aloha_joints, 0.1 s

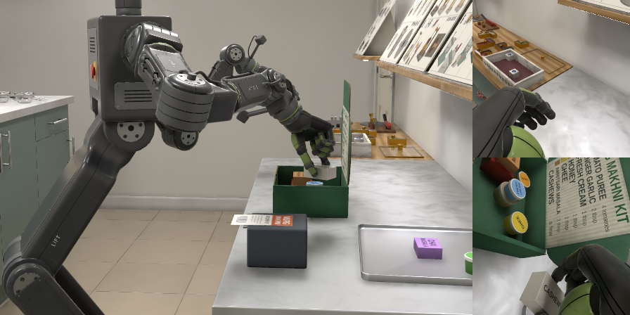R joints -16 74 4 138 40 -61 9, 384 -334 131, 24 -36 -90, 83 56 -1, 22, tips 15 21 124, 15 71 125, 7 45 63, -10 43 56, -22 42 51. L joints 30 14 15 112 22 -93 46, 558 301 230, 41 -53 -74, -79 -61 0, 62, tips 15 -9 125, 21 -85 126, 4 -86 125, -12 -86 122, -27 -88 109. Torso joints 434. Base. Camera -244 -1741 415, 29 94 -17, 96 -30 0
[0.525, 0.245, 0.268, 1.963, 0.381, -1.618, 0.803, 0.64, 0.015, -0.009, 0.125, 0.021, -0.085, 0.126, 0.004, -0.086, 0.125, -0.012, -0.086, 0.122, -0.027, -0.088, 0.109, -0.277, 1.293, 0.074, 2.403, 0.704, -1.062, 0.149, 0.23, 0.015, 0.021, 0.124, 0.015, 0.071, 0.125, 0.007, 0.045, 0.063, -0.010, 0.043, 0.056, -0.022, 0.042, 0.051, 0.434, 0.000, 0.000, 0.000]

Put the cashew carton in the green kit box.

[0.524, 0.245, 0.269, 1.963, 0.381, -1.616, 0.803, 0.64, 0.015, -0.009, 0.125, 0.021, -0.085, 0.125, 0.004, -0.085, 0.125, -0.012, -0.086, 0.122, -0.027, -0.088, 0.109, 0.015, 1.182, -0.227, 2.441, 0.732, -1.101, -0.019, 0.06, 0.017, 0.035, 0.121, 0.017, 0.057, 0.122, 0.007, 0.044, 0.063, -0.010, 0.044, 0.056, -0.021, 0.042, 0.051, 0.434, 0.000, 0.000, 0.000]
